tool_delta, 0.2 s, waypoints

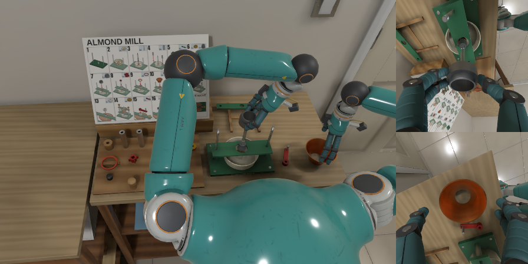R 459 799 620, -1 100 0, -25 0 -97, 126, tips 0 -73 146, 12 71 146, -12 71 146. L 176 669 613, -41 91 11, -26 0 -97, 49, tips 0 36 145, 12 -31 147, -12 -31 147. Base. Camera 890, 2 77 64, 100 -2 0

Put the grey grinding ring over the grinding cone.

R500500500t500501500i500500500m500500500 L515499533500500500486t500478495i500518496m500517496 B500500500
